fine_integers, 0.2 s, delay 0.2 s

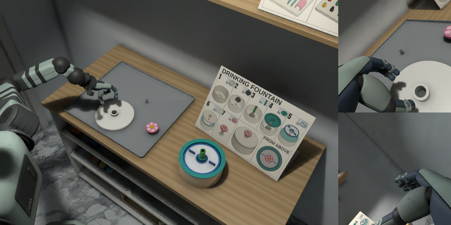R 444 -334 341, 54 83 16, 83 -55 4, 81, tips 13 -10 103, 18 89 104, 3 90 105, -11 90 102. L 321 523 95, 15 -22 -96, -81 -59 1, 49, tips 13 -8 104, 20 -70 105, 6 -70 105, -8 -34 55. Camera 503 -506 1193, 5 65 -76, 100 -8 0
44434,-33420,34126,-14653,-8265,-17516,8060,1252,-1034,10330,1775,8898,10428,330,8962,10528,-1055,8989,10218,32060,52301,9487,26723,-13495,3584,4922,1295,-833,10443,2040,-7005,10517,554,-7026,10513,-833,-3399,5504

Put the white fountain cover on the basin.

44438,-33412,34118,-14657,-8268,-17513,8060,1251,-1032,10330,1776,8896,10428,329,8961,10529,-1056,8987,10219,32632,51753,7553,26692,-13549,3569,4939,1298,-815,10442,2038,-7024,10518,550,-7097,10514,-833,-3343,5431
